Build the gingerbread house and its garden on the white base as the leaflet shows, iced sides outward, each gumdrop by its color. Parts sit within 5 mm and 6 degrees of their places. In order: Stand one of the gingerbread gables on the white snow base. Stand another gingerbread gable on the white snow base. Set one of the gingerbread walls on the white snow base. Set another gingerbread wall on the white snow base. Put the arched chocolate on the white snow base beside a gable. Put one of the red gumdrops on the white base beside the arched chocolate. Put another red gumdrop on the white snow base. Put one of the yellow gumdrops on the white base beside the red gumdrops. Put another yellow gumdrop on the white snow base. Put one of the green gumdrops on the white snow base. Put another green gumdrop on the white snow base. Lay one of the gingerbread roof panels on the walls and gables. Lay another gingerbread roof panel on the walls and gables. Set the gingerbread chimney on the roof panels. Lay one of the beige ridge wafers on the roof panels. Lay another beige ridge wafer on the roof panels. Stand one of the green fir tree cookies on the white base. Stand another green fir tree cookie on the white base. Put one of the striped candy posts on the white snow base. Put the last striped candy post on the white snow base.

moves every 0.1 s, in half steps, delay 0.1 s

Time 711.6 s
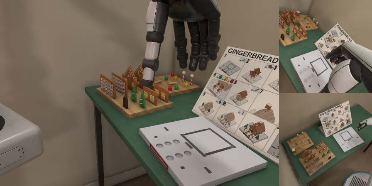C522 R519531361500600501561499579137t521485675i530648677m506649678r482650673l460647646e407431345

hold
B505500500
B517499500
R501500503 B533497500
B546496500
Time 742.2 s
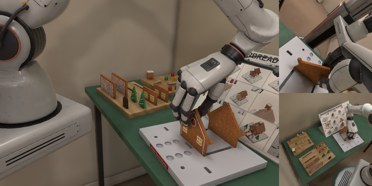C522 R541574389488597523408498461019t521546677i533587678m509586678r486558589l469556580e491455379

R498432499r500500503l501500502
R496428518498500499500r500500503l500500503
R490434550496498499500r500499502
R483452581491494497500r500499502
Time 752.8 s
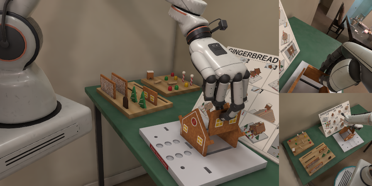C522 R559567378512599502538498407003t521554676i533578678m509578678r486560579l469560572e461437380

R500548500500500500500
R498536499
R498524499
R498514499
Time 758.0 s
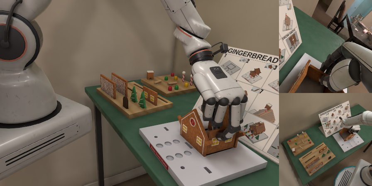C522 R559580378505600499537497407003t521554676i533578678m509578678r485561580l469560572e472442384

R498510499
R498496499
hold
hold
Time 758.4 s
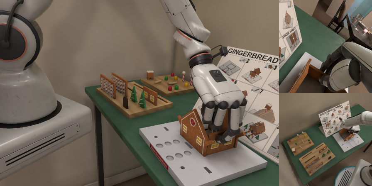C522 R560581378505600499537497407003t521554676i533578678m509578678r485561580l469560572e472442384

hold
hold
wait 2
R498494499
R496490499
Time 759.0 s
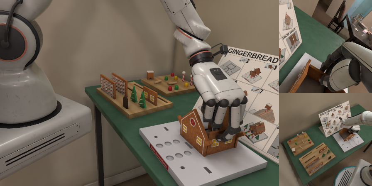C522 R560580378505600499537497407003t521554676i533578678m509578678r485561580l469560572e472442384

R496488499
R496494500
hold
R498504499
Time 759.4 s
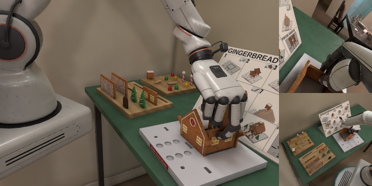C522 R559579378505600499537497407003t521554676i533578678m509578678r485561580l469560572e471441384

R498508499
R498510499
R498510499
R498498499
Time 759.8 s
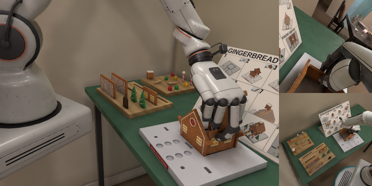C522 R559580378505600499537497407003t521554676i533578678m509578677r485561580l469560572e472442384

hold
hold
hold
hold
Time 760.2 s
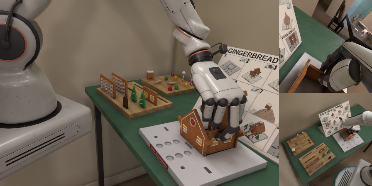C522 R559580378505600499537497407003t521554676i533578678m509578677r485561580l469560572e472442384

hold
R500496500
R500492500
R502490501
R504494501
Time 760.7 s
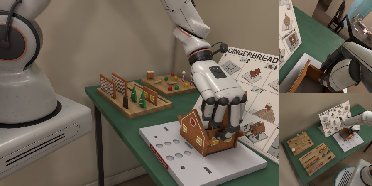C522 R559579378505600499537497407003t521554676i533578678m509578677r485561580l469560572e471441384

R504500501
R500506500
R498508499
R498510499
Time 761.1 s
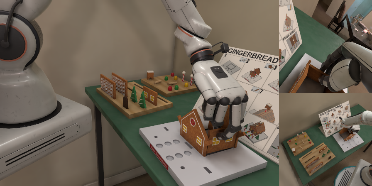C522 R560580378505600499537497407003t521554676i533578678m509578677r485561580l469560572e472442384

R498510499
R498498499
hold
hold
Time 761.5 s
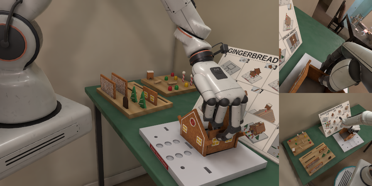C522 R560580378505600499537497407003t521553676i533578678m509578677r485561580l469560572e472442384

hold
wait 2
R497498501
R497492501
R498490499
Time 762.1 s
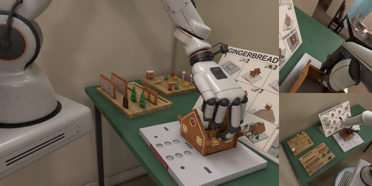C522 R560579378505600499537497407003t521553676i533578678m509578677r485561580l469560572e472442384

R498494499
R497500501
R497504501
R498508499
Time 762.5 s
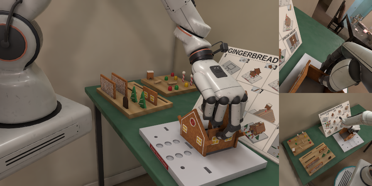C522 R560579379505600499537497407003t521553676i533578678m509578677r485561580l469560572e472442384

R498510499
R498508499
R498498499
hold
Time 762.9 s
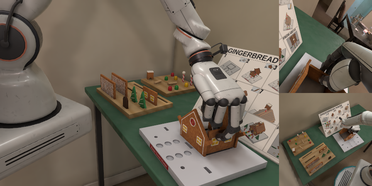C522 R560580379505600499537497407003t521554676i533578678m509578677r485561580l469560572e472442384

hold
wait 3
R498498499
R498492499
R499490497
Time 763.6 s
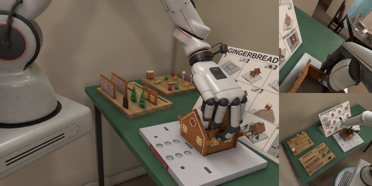C522 R559580378505600499537497407003t522553676i533578678m509578677r485561580l469560572e472442384

R500494496
R501500496
R501504498
R498508499
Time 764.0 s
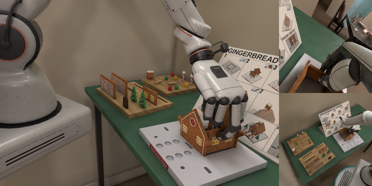C522 R560579378505600499537497407003t522553676i533578678m509578677r485561580l469560572e472442384

R498510499
R498510499t503516495m500495498
R498510499
R497508501
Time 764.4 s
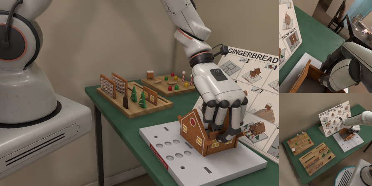C522 R560582378505600499537497407003t522554676i533578678m509578678r485561580l469560572e473443385

R497508501
R498506499
hold
hold
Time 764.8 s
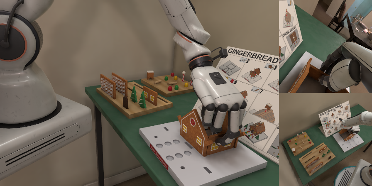C522 R560583378505600499537497407003t522554676i533578678m509578678r485561580l469560572e474443385

Rt502512496i499493497m499495498
Rt501505499i500497499m500498499
Rt500499500i500501500m500501500
Rt500499500
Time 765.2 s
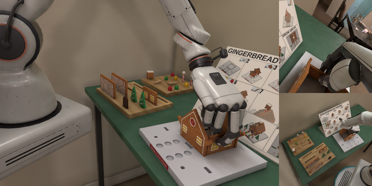C522 R560583378505600499537497407006t521552677i534579678m509579678r485561580l469560572e474443385

Rt500499500i499502500m500502500
Rt500498500i500502500m500503500
R498500499t500495500i500506500m500505500r500499501l500499501
Rt500494500i500507500m500506500r500497504l501498505
Rt500496500i500505500m500504500r501495506l501498504
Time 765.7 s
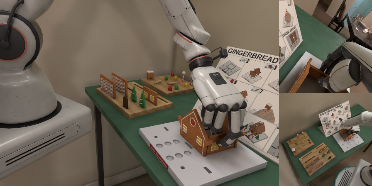C522 R560584378505600499537497407016t521547677i533584678m509585678r485560581l468558573e474443385

Rt500499500r500498509l501498508
R500496500r500499505l501499505
R500484500r500500504l500500504
R497468501r500500503l500500502
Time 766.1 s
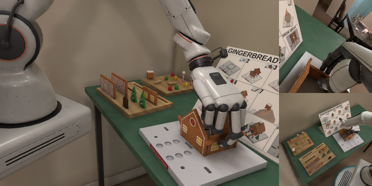C522 R560582378505600499537497407019t521546677i533586678m509586678r486557589l469556581e474443385

R491452512499492502500r500500503l500500502
R486442527497482503500r500500503l501500502
R477442551494472504500r500500503l501500502
R466450575493464506500r500500502
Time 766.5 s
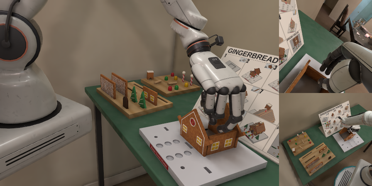C522 R557571384504600497549496413019t521546677i533586678m509586678r486557593l470556583e464438383

R459458587491458507500l500499501
R456466590490454509500
R455474592490452509500
R456478590490450509500l501500500
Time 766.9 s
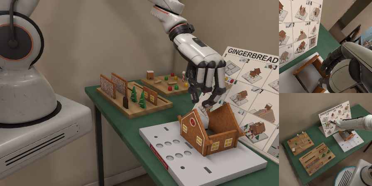C522 R547563403501599489575493434019t521546677i533586678m509586678r486557594l469556584e453435384

R458484589489450507500
R457488587489452507500
R458494585489452507500
R458496585489450507500
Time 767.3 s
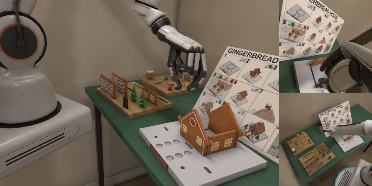C522 R538560422503598479594491468019t521546677i533586678m509586678r486557594l470556584e446433385

R456502584489450507500
R453506585488450504500
R453512585489452502500
R454516583490452503500
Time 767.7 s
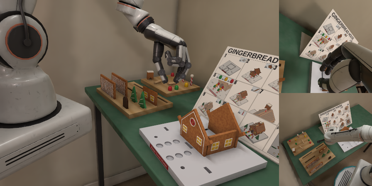C522 R528561440510595471599491505019t521546677i533586678m509586678r486557594l470556584e444433388

R453524581490452503500
R454530577491452501500
R458534568494458500500
R465538555496464500500
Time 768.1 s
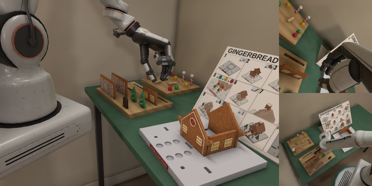C522 R519567456521592468592493539019t521546677i533586678m509586678r486557594l470556584e444435394

R474540542497470501500
R481540527500476500500
R488534515500486500500
R494526504502492501500
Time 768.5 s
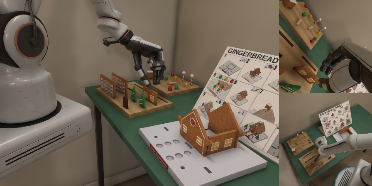C522 R515575463527591469584494554019t521546677i533586678m509586678r486557594l470556584e445437400

R498514499502496501500
hold
hold
hold
hold
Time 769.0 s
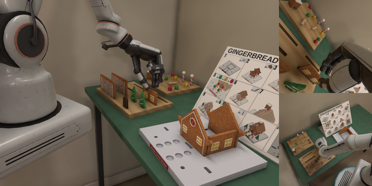C522 R515577463527592470583494556019t521546677i533586678m509586678r486557594l470556584e445437401

R503498499
hold
hold
hold
R501514496
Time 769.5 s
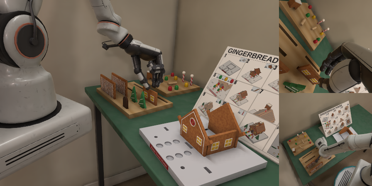C522 R515577464527592470583494556019t521546677i533586678m509586678r486557594l470556584e446437401

R502528494
R500532494
R499526497
R501518498
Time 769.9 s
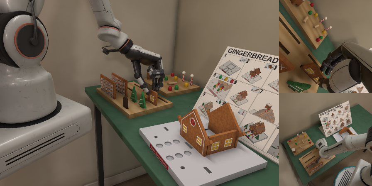C522 R515583463527592470583494556019t521546677i533586678m509586678r486557594l470556584e448440405

R501512498
hold
hold
hold
